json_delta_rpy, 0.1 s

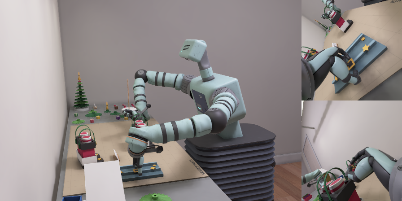R 524 -1 154, 4 100 2, 92 -4 40, 3, tips 15 29 90, 15 51 92, 5 37 62. L 563 400 27, 0 -1 -100, -1 100 -1, 24, tips 14 -16 90, 13 -69 92, 5 -37 62. Base. Camera 738 1494 539, -20 -96 -20, -98 22 -3

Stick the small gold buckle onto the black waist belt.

{"left": {"position": {"x": -0.3, "y": -0.5, "z": 1.5}, "index": {"index_x": -0.3, "index_y": 3.8, "index_z": 0.3}}}
